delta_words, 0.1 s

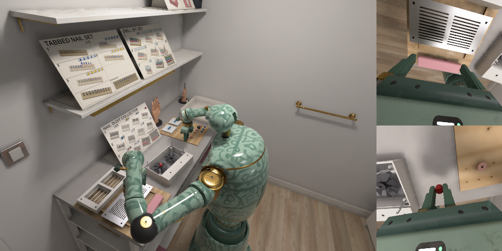R 45 882 1168, 0 100 0, 42 0 91, 19. L -197 817 636, -1 100 -1, 43 1 90, 110. Base. Camera 971, 4 55 84, 100 -7 0

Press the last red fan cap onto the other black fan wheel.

R left 30 up 7 near 46 tipaway 0 close 19 L right 0 tipaway 0
